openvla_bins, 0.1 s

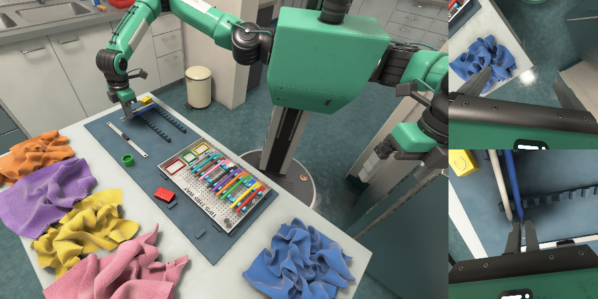R -371 -137 864, -5 69 73, 73 53 -44, 9. L 344 52 450, -4 68 73, 100 1 5, 110. Base. Camera 598, 5 -68 -73

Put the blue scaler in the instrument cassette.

128 130 131 128 128 128 21 128 128 128 128 128 128 255 128 128 128
